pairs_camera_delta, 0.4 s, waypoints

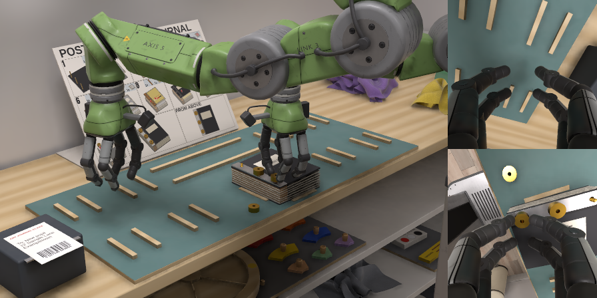R 118 42 1348, 2 92 38, -45 -33 83, 18, tips 18 -17 147, 18 17 147, -18 15 147, -18 -15 146. L -199 49 1245, 2 92 38, -48 35 -81, 32, tips 18 24 147, 18 -24 146, -18 -24 147, -18 24 146. Base. Camera 626, -2 -92 -38

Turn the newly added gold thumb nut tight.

R: position x=+2 y=+6 z=-12 rotation rx=+0.9 ry=+40.8 rz=+16.8 grip=-17 thumb thumb_x=+0 thumb_y=+9 thumb_z=-4 index index_x=+0 index_y=-12 index_z=-5 middle middle_x=+0 middle_y=-11 middle_z=-5 ring ring_x=+0 ring_y=+11 ring_z=-4 | L: position x=+0 y=+0 z=+0 rotation rx=+0.0 ry=-0.1 rz=+0.0 thumb thumb_x=+0 thumb_y=-1 thumb_z=+0 index index_x=+0 index_y=-1 index_z=+1 middle middle_x=+0 middle_y=+0 middle_z=+0 ring ring_x=+0 ring_y=-1 ring_z=+0 | base forward=+0 left=+0 turn_left=+0.0
